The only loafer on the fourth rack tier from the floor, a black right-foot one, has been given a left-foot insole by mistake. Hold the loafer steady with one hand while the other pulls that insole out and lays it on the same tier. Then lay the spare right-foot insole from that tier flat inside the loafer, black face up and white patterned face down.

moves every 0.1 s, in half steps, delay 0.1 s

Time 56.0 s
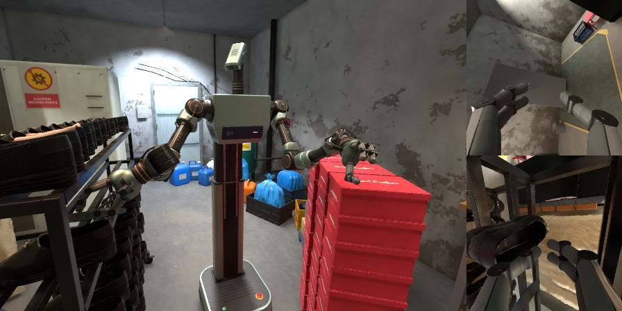C512 R406564383421550464454413480019t500481645i512517647m488517647e426562475 L586537388473520406484596525049t500534646i512467646m488467647e578561511

R548498522t500487500
R567496526
R576496531
R573496530
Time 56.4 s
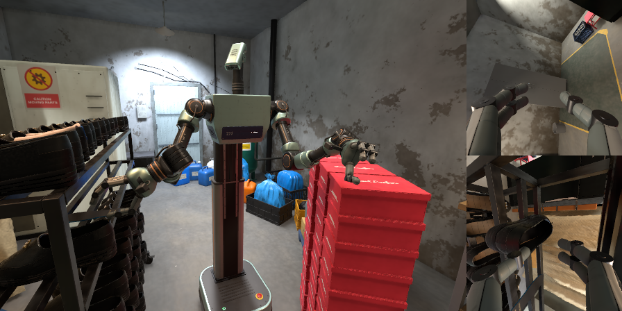C512 R419564388421550464454413480045t500469645i512530647m488530647e437567477 L586537388473520406484596525049t500534646i512467646m488467647e578561511

R558498526
R537498518
R521498512
R507498506
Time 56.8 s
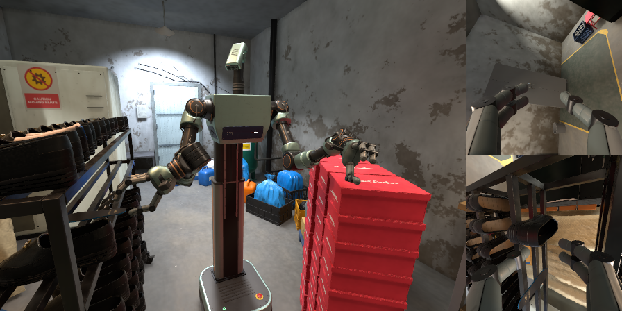C512 R428564392421550464454413480045t500468645i512530647m488531647e446570479 L587537389473520406484596525049t500534646i512467646m488467647e578561511

hold
hold
hold
hold
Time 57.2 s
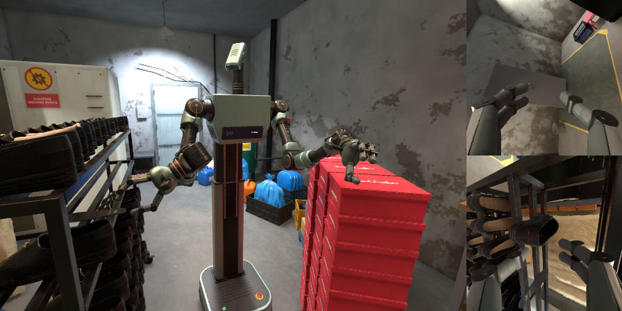C512 R428564392421550464454413480045t500468645i512530647m488531647e446570479 L586537389473520406484596525049t500534646i512467646m488467647e578561511

hold
R499498503
hold
hold
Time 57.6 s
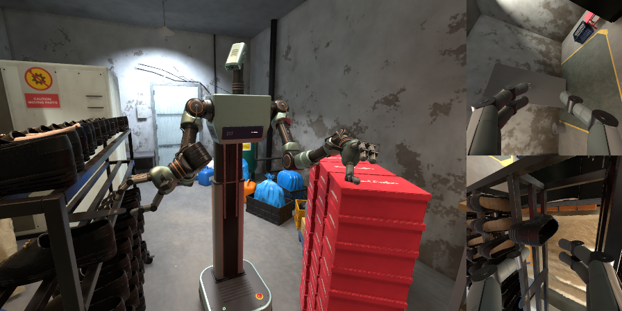C512 R428564392421550464454413480045t500468645i512530647m488531647e446570479 L587537389473520406484596525049t500534646i512467646m488467647e578561511

hold
hold
hold
hold
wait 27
done
